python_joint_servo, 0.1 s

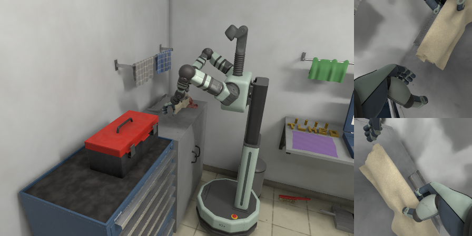R joints 122 15 61 113 65 11 -1, 486 -74 1021, -9 -9 -99, 99 6 -10, 9, tips 13 23 104, 18 45 104, 3 44 105, -10 46 102. L joints 128 30 41 123 36 20 -22, 487 127 999, -1 0 -100, -97 26 1, 51, tips 13 -8 104, 17 -71 105, 3 -71 105, -11 -71 102. Torso joints 797. Base. Camera -107 1597 1734, 31 -84 -44, -94 -35 2
right.servo_j([2.124, 0.270, 1.056, 1.971, 1.133, 0.194, -0.010])
right.gripper.move(0.009)
right.move_thumb(0.013, 0.023, 0.104)
right.move_index(0.018, 0.045, 0.104)
right.move_middle(0.003, 0.044, 0.105)
right.move_ring(-0.010, 0.046, 0.102)
left.servo_j([2.242, 0.517, 0.709, 2.145, 0.631, 0.357, -0.388])
left.gripper.move(0.051)
left.move_thumb(0.013, -0.008, 0.104)
left.move_index(0.017, -0.071, 0.105)
left.move_middle(0.003, -0.071, 0.105)
left.move_ring(-0.011, -0.071, 0.102)
torso.move(0.797)
base.move(0.000, 0.000, 0.000)

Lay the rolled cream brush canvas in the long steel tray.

right.servo_j([2.128, 0.269, 1.059, 1.979, 1.138, 0.194, -0.001])
right.gripper.move(0.000)
right.move_thumb(0.013, 0.031, 0.102)
right.move_index(0.018, 0.042, 0.103)
right.move_middle(0.004, 0.041, 0.104)
right.move_ring(-0.011, 0.046, 0.102)
left.servo_j([2.247, 0.521, 0.708, 2.155, 0.633, 0.362, -0.385])
left.move_index(0.017, -0.072, 0.105)
base.move(-0.004, 0.002, 0.003)
